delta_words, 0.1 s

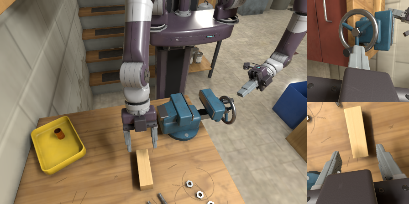R -35 480 290, 6 94 -34, -99 0 -17, 68. L 363 485 531, -76 40 -51, -51 -86 9, 0. Camera 581, 0 71 70, 100 0 0

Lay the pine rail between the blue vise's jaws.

R right 0 tipaway 0 open 3 L right 0 tipaway 0
